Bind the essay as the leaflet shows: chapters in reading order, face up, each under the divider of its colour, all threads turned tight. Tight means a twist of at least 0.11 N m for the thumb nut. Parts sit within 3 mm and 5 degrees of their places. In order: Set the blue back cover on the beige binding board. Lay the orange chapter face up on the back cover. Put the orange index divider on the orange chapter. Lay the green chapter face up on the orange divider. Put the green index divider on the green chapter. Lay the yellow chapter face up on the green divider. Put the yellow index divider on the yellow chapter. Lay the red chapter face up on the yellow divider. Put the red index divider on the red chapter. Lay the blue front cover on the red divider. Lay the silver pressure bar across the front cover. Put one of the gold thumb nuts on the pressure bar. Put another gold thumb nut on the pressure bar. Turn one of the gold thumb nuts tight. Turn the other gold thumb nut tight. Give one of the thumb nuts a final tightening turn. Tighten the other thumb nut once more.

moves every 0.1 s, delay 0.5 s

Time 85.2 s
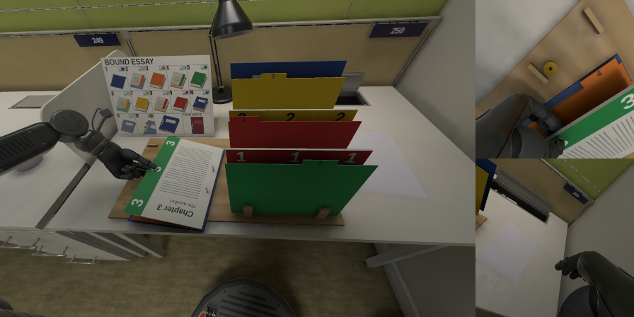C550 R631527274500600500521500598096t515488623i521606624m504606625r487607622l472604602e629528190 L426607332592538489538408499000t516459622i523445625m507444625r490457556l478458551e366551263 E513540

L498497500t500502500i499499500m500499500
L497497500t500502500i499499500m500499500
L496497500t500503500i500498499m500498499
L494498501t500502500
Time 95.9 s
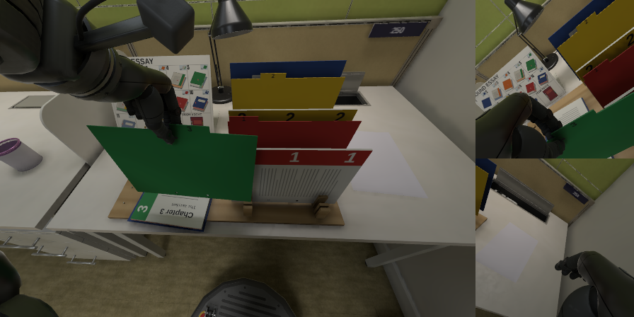C550 R631527274500600500521500598096t515488623i521606624m504606625r487607622l472604602e628528190 L457546306502600498497498400000t515460624i524449625m506447623r490458556l478458551e382520281 E513540

L489506516487478490500
L490506516487477489500
L489506516486477489500
L489507515486478489500
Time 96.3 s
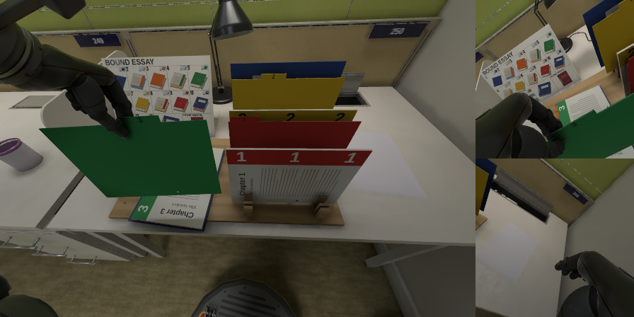C550 R631527274500600500521500598096t515488623i521606624m504606625r487607622l472604602e629528190 L444546310511599488514487402000t515460624i524449625m506448623r490458556l478458551e373530273 E513540

L489507515487477489500
L490507514487477489500
L490506514487478489500
L490506514487478489500
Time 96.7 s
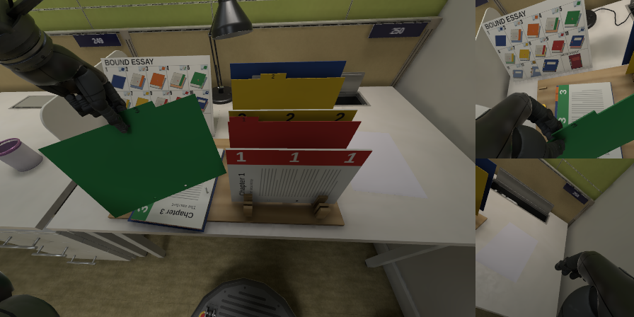C550 R631527274500600500521500598096t515488623i521606624m504606625r487607622l472604602e628528190 L441549316533591476540463416000t515460624i524449625m506448623r490458556l478458551e373533274 E513540

L489507513487478489500t501483493i498506497m499505498r500499500e498504497
L489508513486478488500e497505496
L490508512487479488500e497506496
L491513511488481488500e495509493
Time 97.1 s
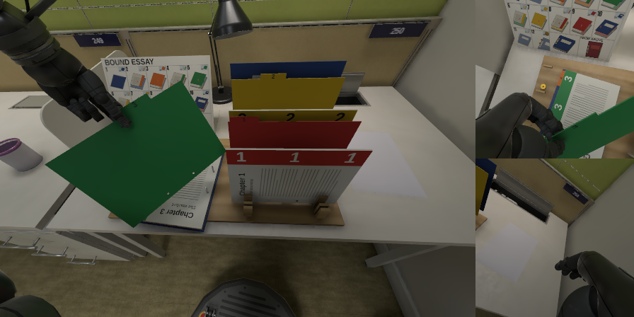C550 R631527274500600500521500598096t515488623i521606624m504606625r487607622l472604602e628528190 L437552323559577474557438446000t515460624i524449625m506448623r490458556l478458551e372535274 E513540

L492520508490485488500
L493529505493491486500
L494538503495496485500
L494542502497498484500
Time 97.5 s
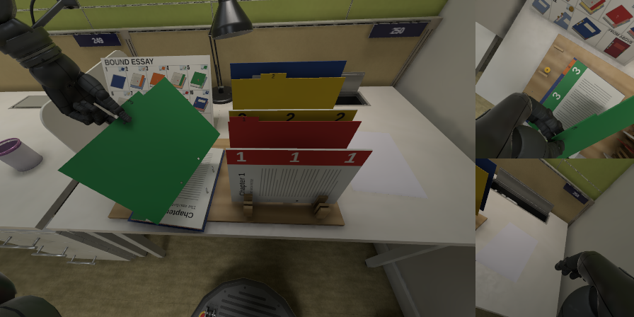C550 R631527274500600500521500598096t515488623i521606624m504606625r487607622l472604602e628528190 L434555328576562481558422475000t514460624i523449624m505447624r490457556l478458551e371538272 E513540

L495543501498499485500
L496538500498500487500
L497530500499500490500
L498517500500500494500
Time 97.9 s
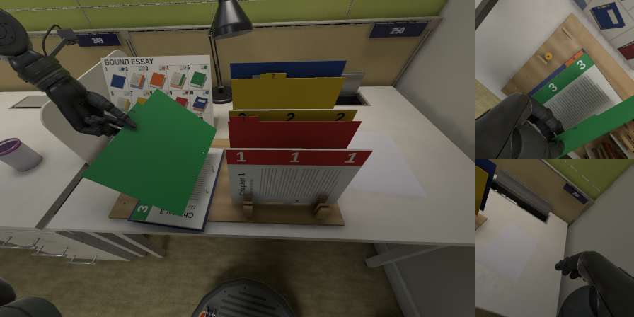C550 R631527274500600500521500598096t515488623i521606624m504606625r487607622l472604602e628528190 L431568331590541487540409494000t514460624i523449624m505447624r490457556l478458551e368544267 E513540

hold
hold
hold
hold
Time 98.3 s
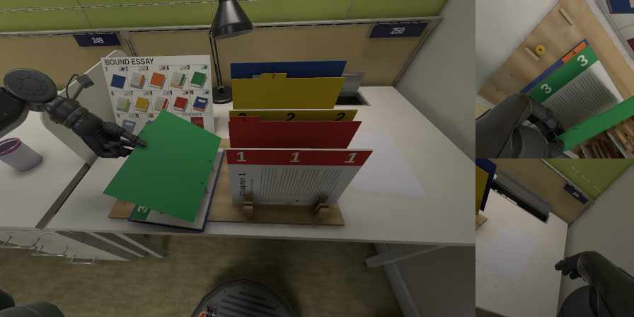C550 R631527274500600500521500598096t515488623i521606624m504606625r487607622l472604602e629528190 L430583331596524487524403496000t514460624i523449624m505447624r490457556l478458551e366549261 E513540

hold
L502499499
hold
hold
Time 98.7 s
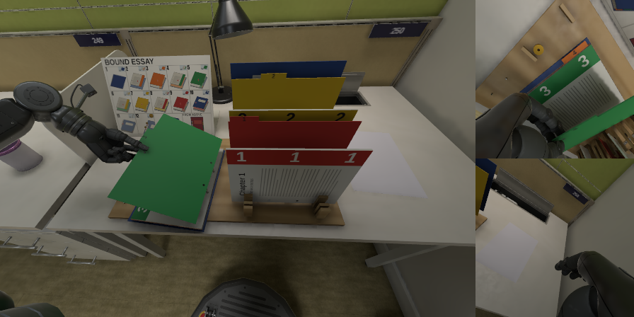C550 R631527274500600500521500598096t515488623i521606624m504606625r487607622l472604602e628528190 L430583331596523487523403496000t514460624i523449624m505447624r490457556l478458551e366549261 E513540

hold
L499504500498499498500
L498508500497498497500
L498512500497498496500
L497514499497498496500
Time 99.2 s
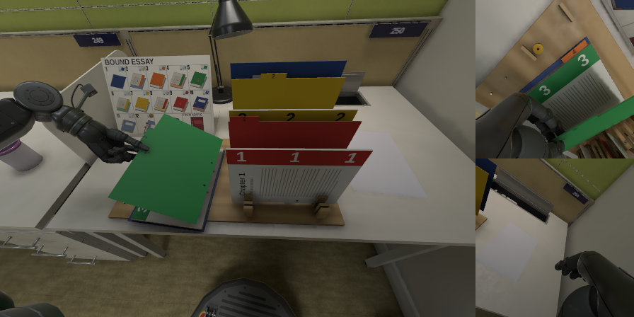C550 R631527274500600500521500598096t515488623i521606624m504606625r487607622l472604602e628528190 L430583331596524487523403496000t514460624i523449624m505447624r490457556l478458551e366549261 E513540

L497513499497498496500
L498511499498498497500
L499507500499499501500
L499505500500500504500
